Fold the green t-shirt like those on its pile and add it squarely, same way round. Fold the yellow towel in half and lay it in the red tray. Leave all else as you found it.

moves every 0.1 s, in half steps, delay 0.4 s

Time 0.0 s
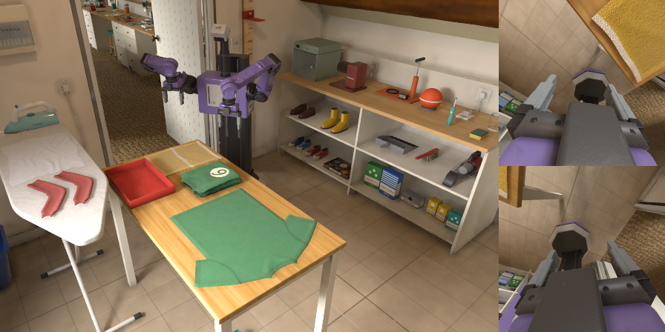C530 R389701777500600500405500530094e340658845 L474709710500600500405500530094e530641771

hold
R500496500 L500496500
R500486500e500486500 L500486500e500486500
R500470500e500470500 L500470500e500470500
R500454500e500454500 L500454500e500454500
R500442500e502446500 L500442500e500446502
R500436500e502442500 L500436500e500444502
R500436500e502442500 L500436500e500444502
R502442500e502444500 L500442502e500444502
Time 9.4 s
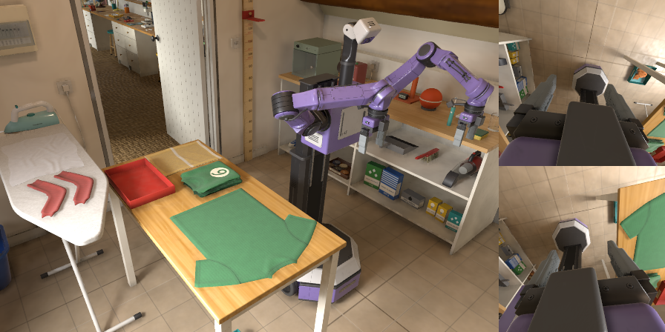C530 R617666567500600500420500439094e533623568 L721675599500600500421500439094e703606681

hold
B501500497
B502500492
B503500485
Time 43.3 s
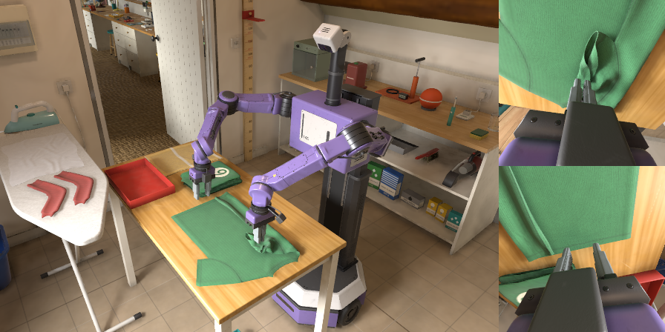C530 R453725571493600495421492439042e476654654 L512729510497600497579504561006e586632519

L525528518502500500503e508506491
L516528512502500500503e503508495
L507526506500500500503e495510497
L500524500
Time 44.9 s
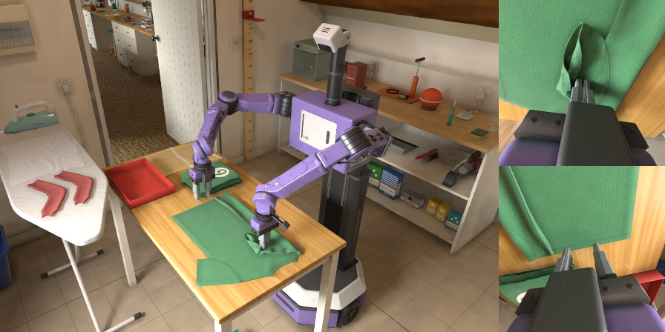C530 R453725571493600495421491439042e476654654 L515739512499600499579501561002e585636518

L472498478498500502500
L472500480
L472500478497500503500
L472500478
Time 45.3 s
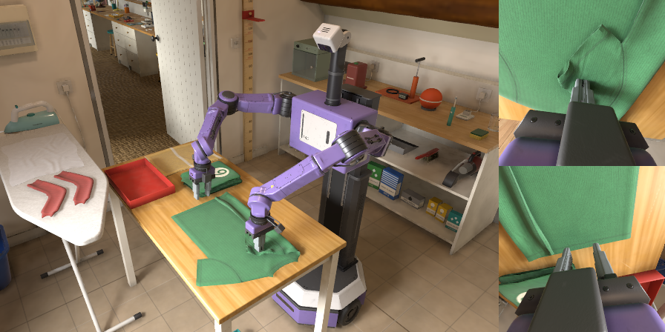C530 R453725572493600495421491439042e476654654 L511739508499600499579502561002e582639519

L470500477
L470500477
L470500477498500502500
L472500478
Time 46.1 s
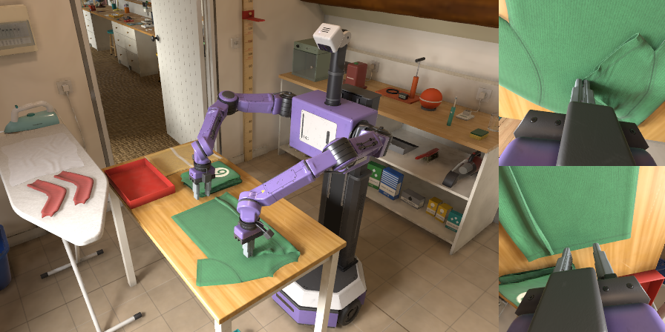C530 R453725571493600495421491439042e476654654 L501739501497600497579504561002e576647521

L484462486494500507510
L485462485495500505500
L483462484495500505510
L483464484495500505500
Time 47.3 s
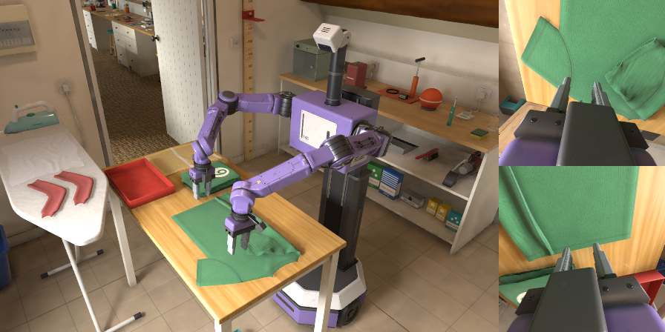C530 R453725572493600495421491439042e476654654 L492726493490599491578514561042e573646523

B515500500
B530500500
B544500500
B553500500
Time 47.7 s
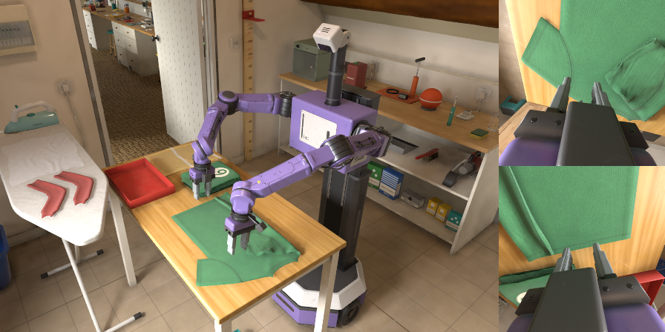C530 R453725571493600495421491439042e476654654 L492727494489599491578514561042e574645523

B555500500
B550500500
B540500501
B526500501
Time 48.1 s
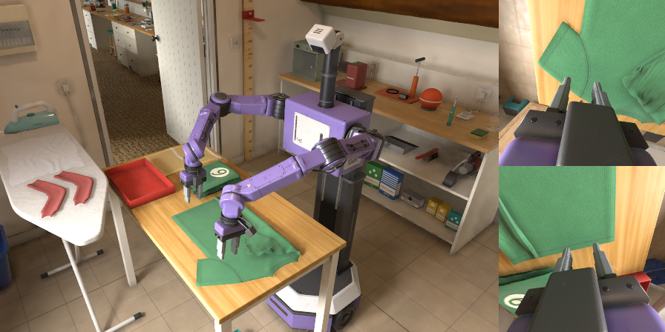C530 R442725563493600495421491439042e467654647 L481726485489599491578514561042e565645516

B511500500
hold
hold
hold
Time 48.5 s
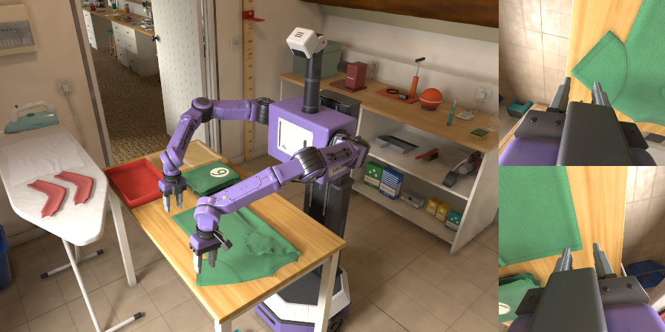C530 R426726550494600495421492439042e450654634 L465727472489599491578514561042e548645503

hold
R498502498500500500496 L498504498500500500495
R503508503500500498500 L500506500502500498500
R510516508502500498500 L503514503503500497500
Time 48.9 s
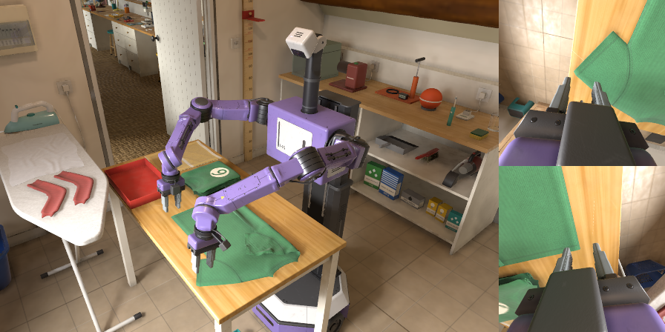C530 R426725550493600495421491439042e448654632 L465726472489599491578514561042e546645501

R514528513503500497500 L503524503505500495500
R514536513503500495500 L502530502506500493500
R513538515503500495500 L502532500506500493500
R515536515503500495500 L502530502506500493500
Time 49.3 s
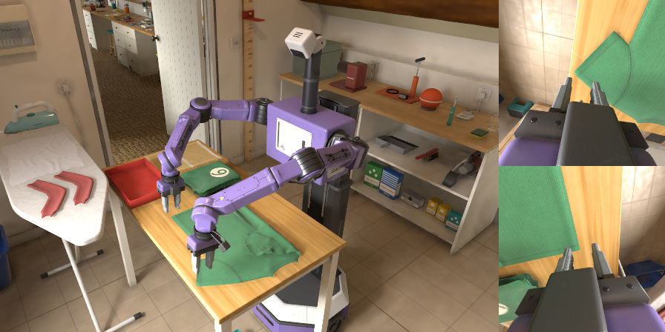C530 R425726550494600495421492439038e448654633 L465727472489599492578513561037e546645501

R517534516503500497500 L503530503506500493500
R517534516505500497500 L503530503506500491500
R517536516505500495500 L504532501506500491500
R516536514 L503532503506500493500
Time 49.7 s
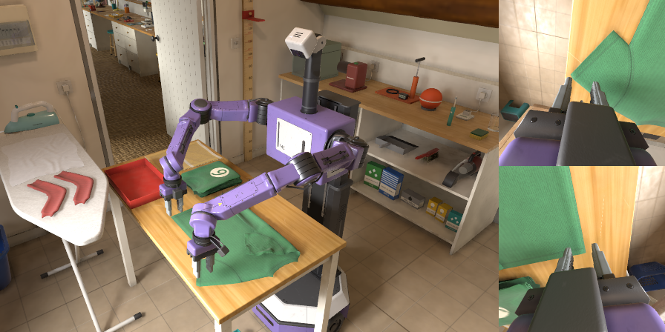C530 R428732552496600497421495439038e448656633 L465732472493600495579508561037e544650502

R512534511503500497500 L503532503505500495500
R509532508 L502530502
R505530503 L500528500
R502530500 L500528500
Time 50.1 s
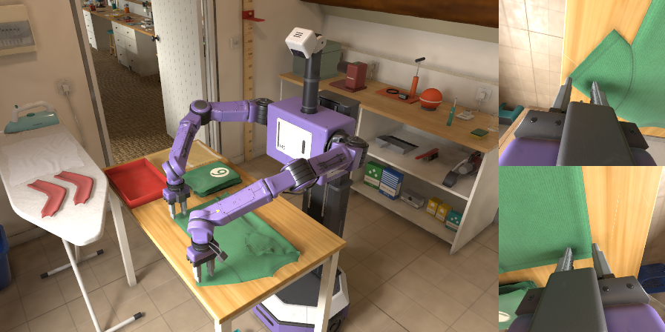C530 R431738555499600499421499439038e448657634 L466737472498600498579502561037e541657504

R502528500
R502520500 L500520500
R500516500 L500516500
R500512500 L500514500
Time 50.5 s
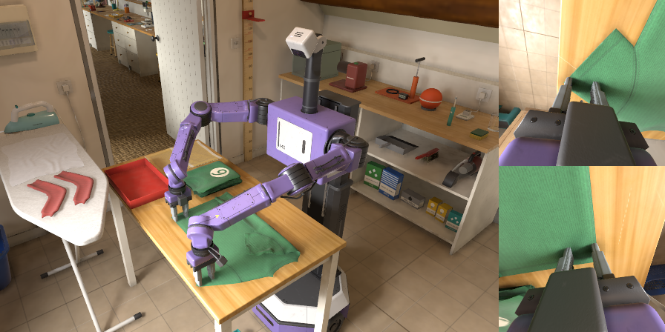C530 R432741556499600500421499439037e448659633 L466741473499600500579500561037e539663506

L500512500
R500510500 L500510500
R500508500
L500508500
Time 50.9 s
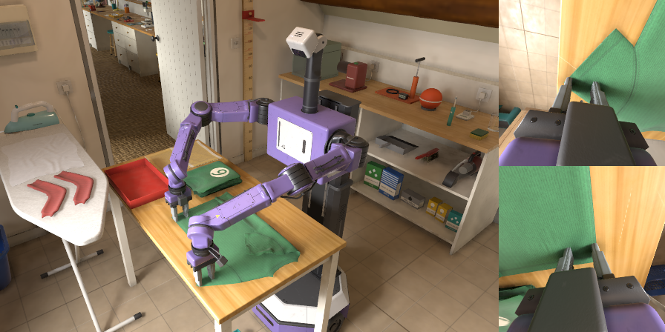C530 R432741556500600500421500439037e448659633 L466741473499600500579501561037e539663507

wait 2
R500508500500500500496 L500508500500500498496
R502506502 L502508500
R503506503500500498490 L503508503500500498495
R505506505 L505508503
R505508503500500500496 L505508503500500500495
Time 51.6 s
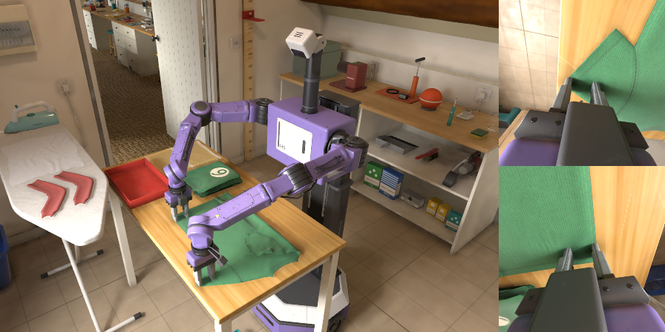C530 R432741556500600500421500439037e448659633 L466741473500600500579500561037e539662506

R505508505 L507508506
R505506505500500500496 L507508506500502500495
R505506505 L507508506
R505506505500500500495 L507508504500500498496
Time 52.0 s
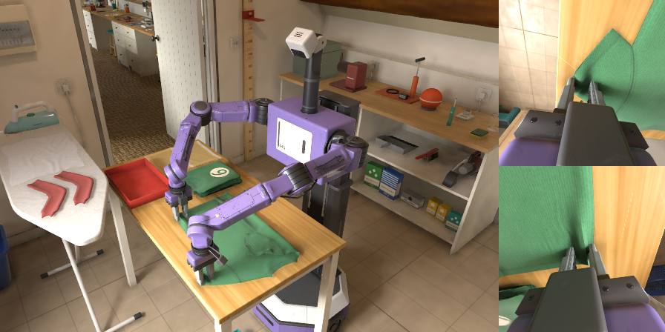C530 R432741556500600500421500439027e448658634 L466741473500600500579500561028e539662506

R505508505 L507508504
R505508505500500500496 L507508504500500498495
R505508505 L507508504
R505506505502500498497 L507508504500500498497
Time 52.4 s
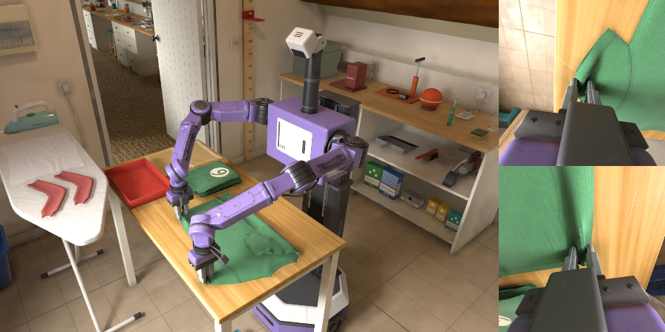C530 R433741557500600500421500439019e447658635 L467741474499600500579501561019e541659504

R505508505 L507508506
R505508505502500500495 L507508506
R507508506500500500500 L507508506
L507508504
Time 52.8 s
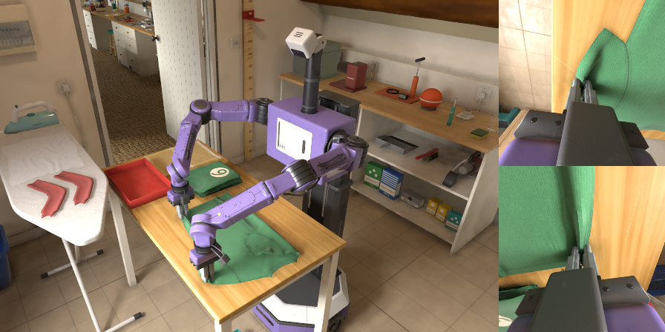C530 R434741558500600499421499439010e447658636 L468741474500600500579500561010e541658504

L505508503
R503508503
hold
hold
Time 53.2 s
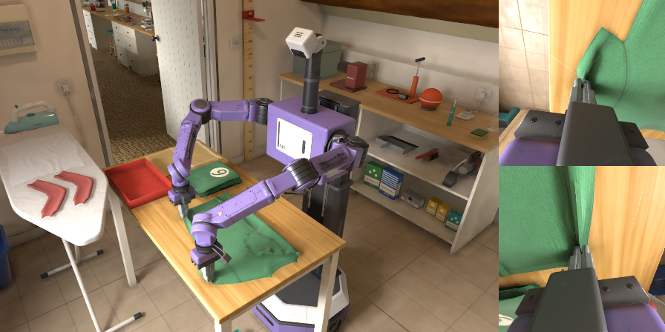C530 R435741558500600500421500439003e447657636 L469741475500600500579500561005e542656503

hold
R500506500
hold
R500508500
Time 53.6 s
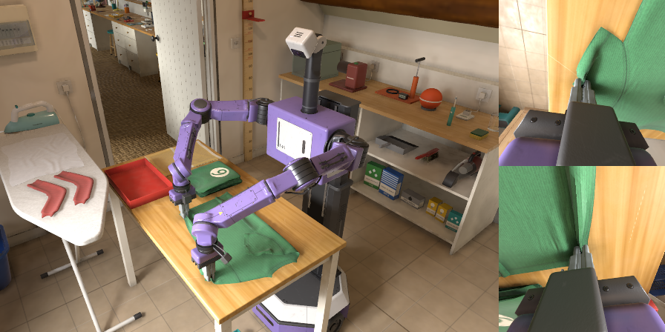C530 R436741559500600500421500439003e447657637 L469741475500600500579500561005e543656503

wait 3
R500504502 L505502503
R502500502 L509496506502502500500
R502496502 L511492506
R503492503 L513484507
R507488506 L519472514500500502500
R509486508500500502500 L528460522498498502500
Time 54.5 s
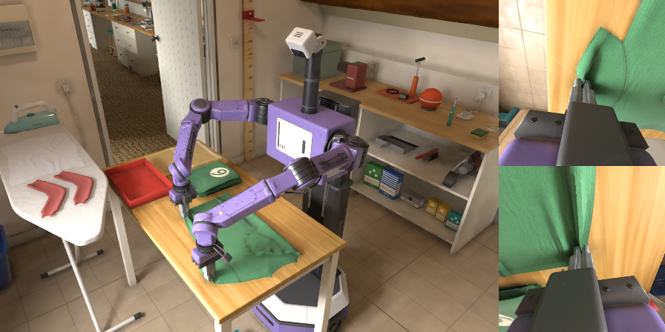C530 R436741559500600500421500439003e447657637 L470741476500600500579500561005e543655503

R510484508497500503500 L537454528497500503500
R512484509497500505500 L540452531497500503500
R512484509497500505500 L540452531497500503500
R512484509497500505500 L540452531497500503500
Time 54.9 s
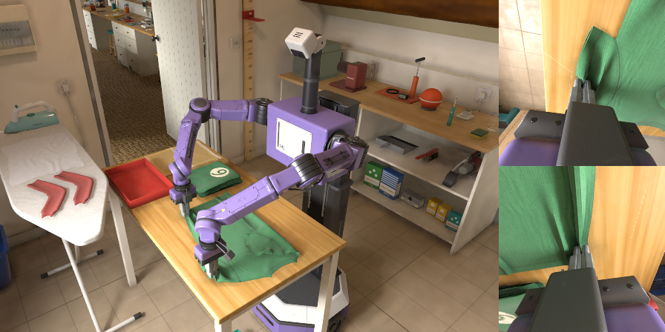C530 R436740559500600500421500439003e447656637 L472738477499600500579500561005e545651501

R510484510497500505500 L540452531497500503500
R510484510 L540452531497500503500
R512484509497500503500 L540452531497500503500
R512484509495500503500 L538452531497500505500
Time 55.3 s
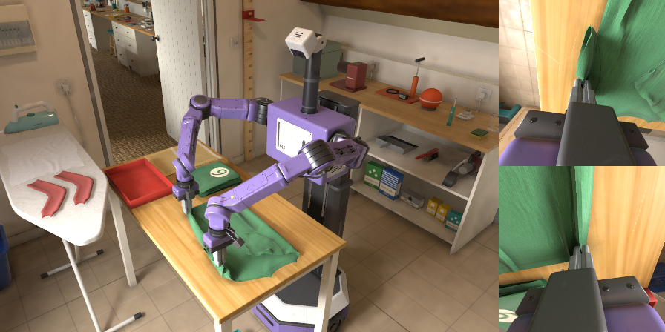C530 R438737561497600498421497439003e447654640 L479730482497600498579504561005e553638499

R512484509495500505500 L538452531497500503500e550452505
R512484509495500505500 L538454531495500505500
R512488511494500509500 L540460531494500507500
R512490511492500510500e500496529 L540470531492500510500
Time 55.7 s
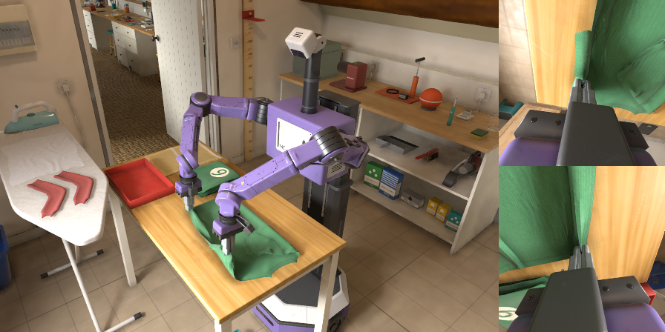C530 R440734562495600496421494439003e447652643 L485721488494600496579507561005e561627499

R512496511491500512500e500498529 L540490531491500512500
R514502511489500514500e500502527 L538508531489500512500
R512508511489500514500e500506520 L535522528489500512500
R510510508488500516500 L530530523489500514500
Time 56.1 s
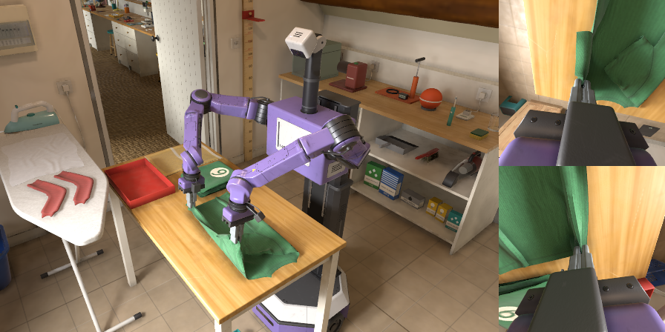C530 R442732564491599493421488439003e447650646 L492714493490599493579512561005e569619500

R509510508488500516500 L528532522489500514500
R509510506488500516500 L526532522489500514500
R509508508488500516500 L526530522489500514500
R510508508486500516500 L526530520488500516500e467464569
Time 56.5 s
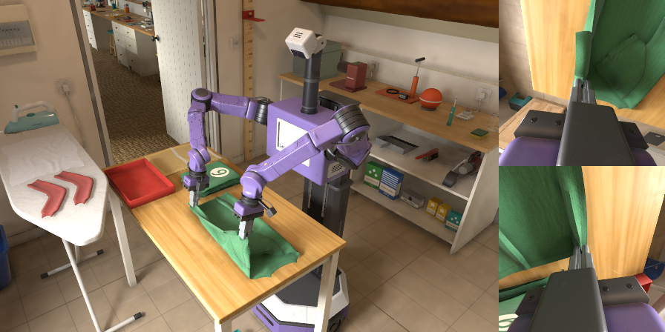C530 R444732566483598487423479440003e447650651 L498715497482598487577522560005e576612503

R509508508487500514500 L526530520488500516500e453464588
R509508506489500514500 L528530520489500514500e452474582
R509508506489500514500 L530530521489500512500e476496526
R511508506488500516500 L528532522489500512500e506520460
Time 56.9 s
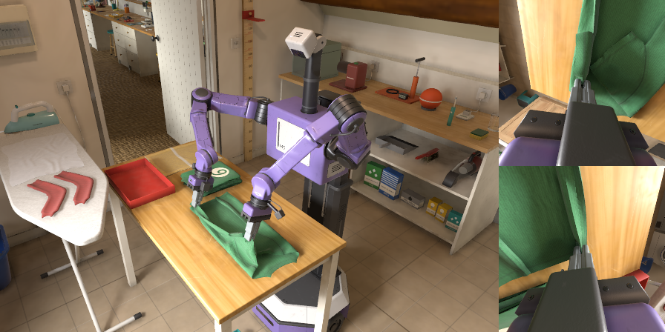C530 R446734567474595481425468442003e447650654 L503721501474594480575533558005e574607510

R509508506488500516500 L526532522488500516500e525538419
R509508506488500516500 L523530519488500518500
R509510506488500516500 L523528519488500518500
R509510508486500516500 L522528521488500516500
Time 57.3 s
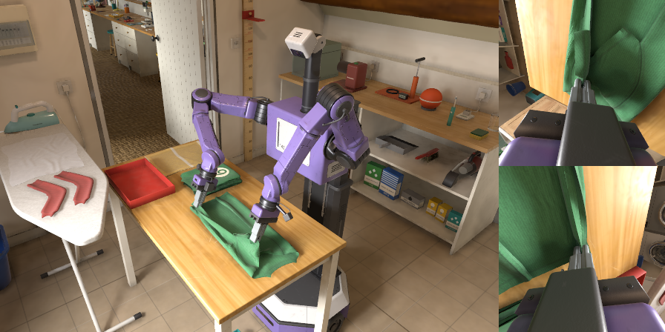C530 R447735568466591474428458445003e447652656 L508726504467591474572542555005e567603522

R509510508486500516500 L524530521488500516500
R509508508489500514500 L524530521488500516500
R507506506492500510500 L517522514491500512500
L510510508
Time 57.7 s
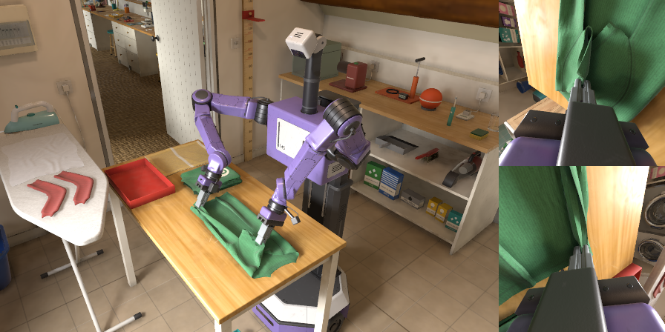C530 R449736569458585468433447448003e447654658 L512731508459585468567552552005e571610509

R502500500
L502500502
hold
hold
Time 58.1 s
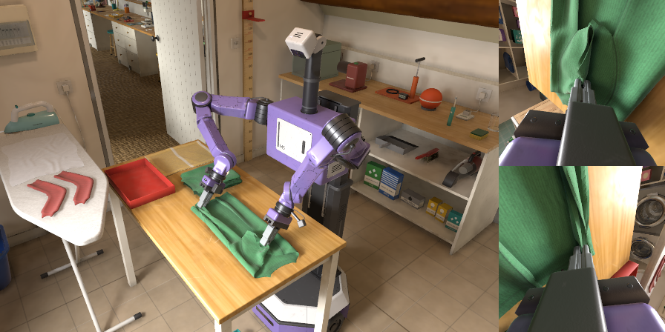C530 R450738570452580463437440451003e447656659 L516736511452579463563561549005e570618501

hold
R502496502503500497510 L500498500503500495505
R503492505508500491515 L502496502508502490515
R505490505511500488500 L503494503511502486500
R507490506511500486510 L505494505512500484510
R509492506512500484500 L507494506512500484500
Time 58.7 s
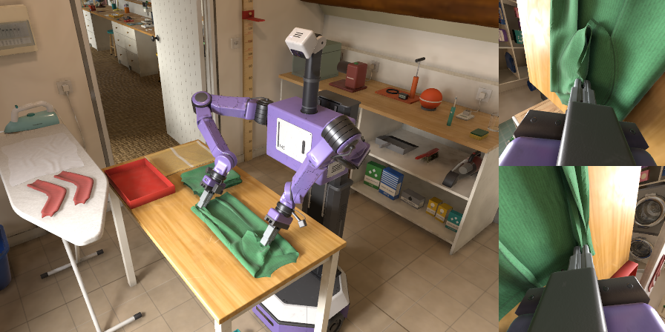C530 R451738570452579463437439452003e447657659 L516736511451579463562561548005e569619500

R507494506514500483500 L505496505512500484505
R503498503517500479500 L503498503517500479500
R502498500520500474505 L502500500520500474504
R500500498522500472500 L496500499522500472500
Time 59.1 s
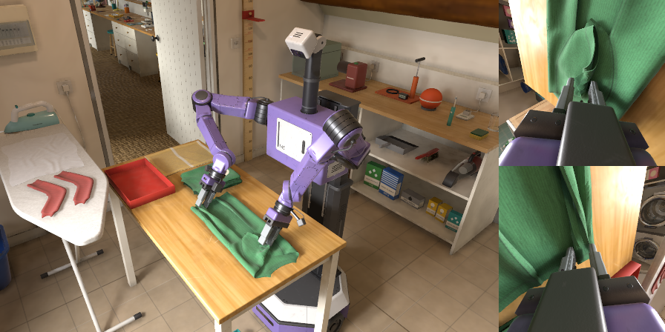C530 R451737571456584467434445449028e447654660 L516735511457584467567554551030e570615503

R498500498520500472500 L486498497520500476500e471478549
R498500498520500474503e499496477 L486498497520500476504e515514468
R498500498522500472500 L494500499524500472500
R501500494525500470503 L502504498527500469505
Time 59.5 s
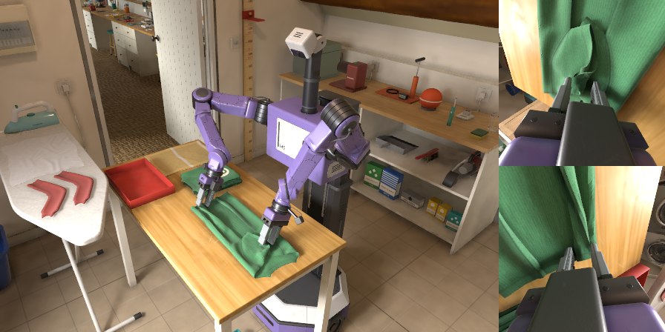C530 R452736572467591475428458444033e447652658 L517735512468591475573541555039e568609511

R501500494525500469500 L502504500527500467500
R500502498525500469503 L498502502527500467504
R498502500525500469500 L495502503526500467500
R498500498520500474500 L498502502522500472500
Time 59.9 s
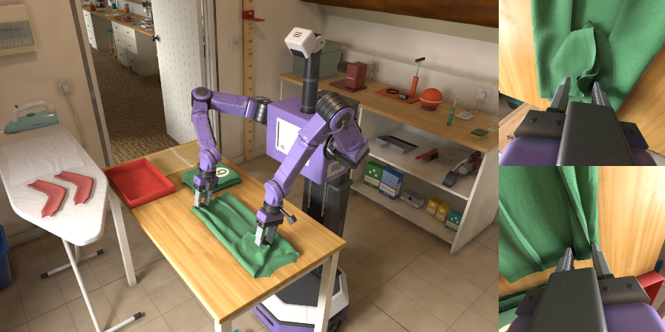C530 R452736572482597487423478440036e447650655 L515734511482597485577524559043e568609512

R500498498512500482500
hold
hold
R502500502
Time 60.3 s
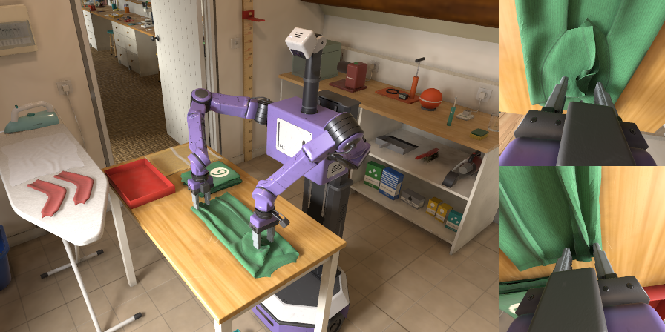C530 R452736571500600501421501439042e447650648 L515735511501600500579499561052e571618500

hold
hold
hold
R498500498505502497500 L498500500502500498500
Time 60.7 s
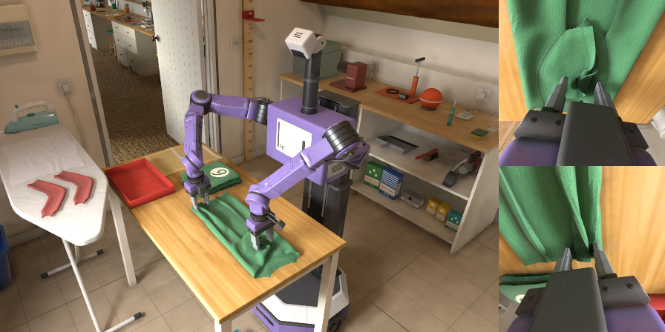C530 R452736570508599506421510439042e447650645 L515735511508599506579489560052e570622498

R497502497508502491500 L496502501505500497500
R495504495511500488500 L494506499505500495500
R497506493511500486500e499518475 L494508499506500493500
R497504495511500486500 L495508497506500493500
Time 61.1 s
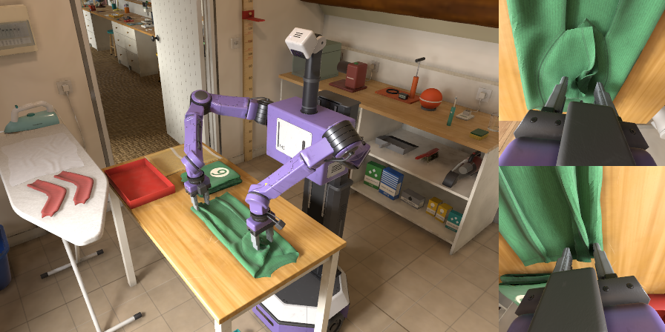C530 R452736570508599506421510439042e447650645 L515735511508599506579490561052e570622498

R499504496509500486500 L498506500
R504502501 L505504505503500497500
R511502506503500495500 L516502514
R516500512 L523500519
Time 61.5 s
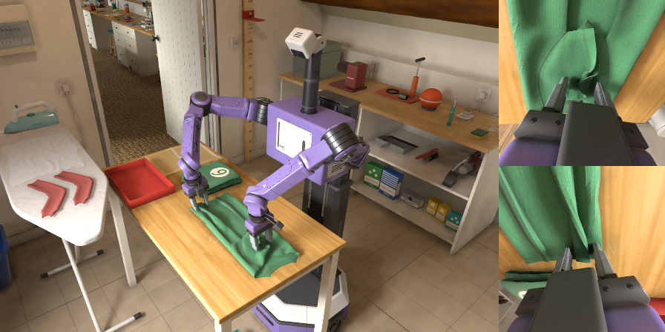C530 R451737570514598512422518440042e447651641 L514736511511599509579486560052e569624497

R517500514 L526500522
R517498514 L524498520
R517498514 L526500520
R516500514 L526500520e514492501
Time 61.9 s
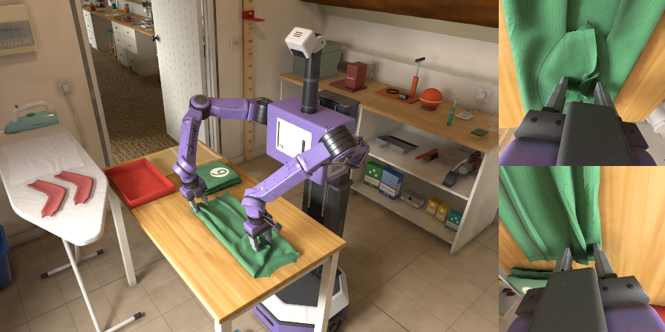C530 R452737570520597516423526441042e447653639 L515737512514598511578483560052e567625496

R517500514 L526500522e512494501
R517500514 L524500521
R517500514 L524498521
R517500514 L524498520
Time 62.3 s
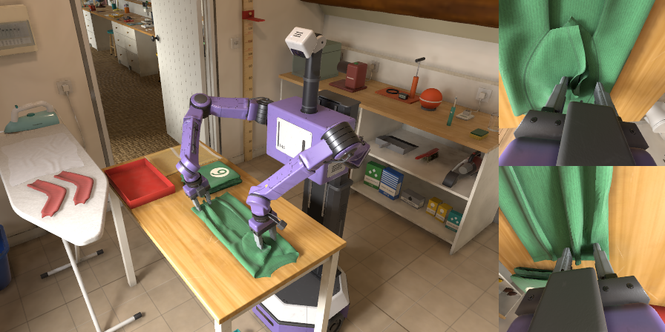C530 R455737572520597516423526441042e447652641 L519737515514598511578483560052e569623497

R517500514 L526500520
R517500514 L526500520
R518500512 L526500522
R518500512 L524500521
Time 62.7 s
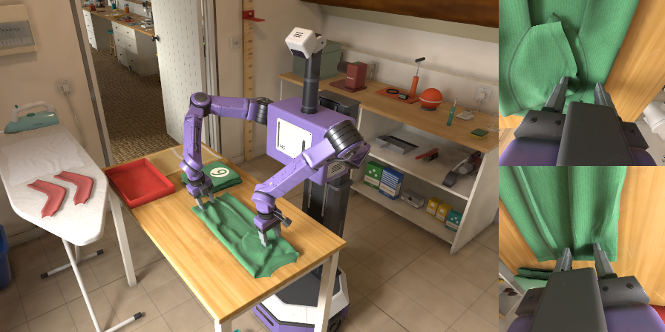C530 R457737574520597516423526441042e447652643 L523737519514598511578483560052e571621497

R517500514 L526500522
R516500514 L526500520
R517498514 L526500520
R517498514 L526500520
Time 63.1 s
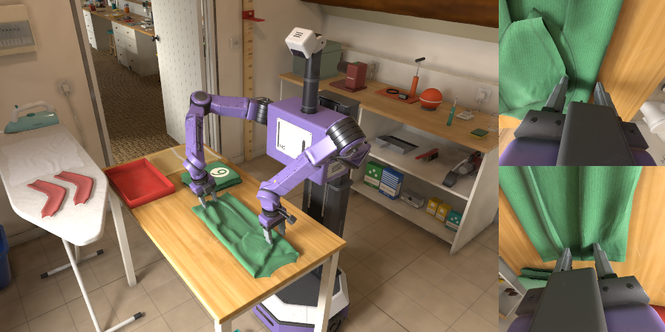C530 R460737576520597516423526441042e447651645 L528737522513599511578483560052e572619498

R517496514 L524496521500500500497
R516486514497500503500e501494525 L518484520498500502500
R513470515494500507500e502490529 L510470519497500503500
R511458517492500509500 L507460516495500505500e532472515
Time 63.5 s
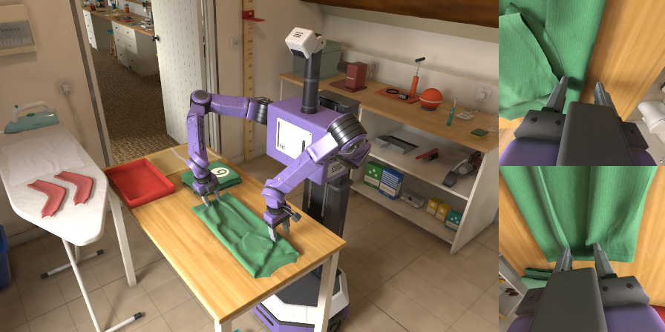C530 R463737579520597516423526441042e447650647 L532737525514598511578483560052e573617500

R511454517492500510500 L504456517494500507496
R513454517492500510500 L504456517494500507500
R513454515494500511500 L505454515494500507497
R513454517494500511500 L505454515496500507500
